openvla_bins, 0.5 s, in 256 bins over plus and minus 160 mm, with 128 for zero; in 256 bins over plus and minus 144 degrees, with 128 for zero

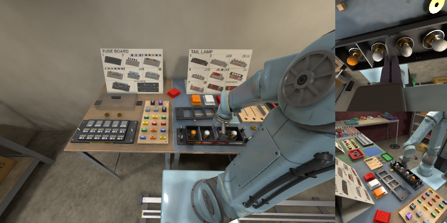R 240 90 580, 0 66 75, 100 2 -1, 2. Base. Camera 575, 0 -66 -76

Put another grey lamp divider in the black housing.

128 145 147 128 128 128 0 128 128 128
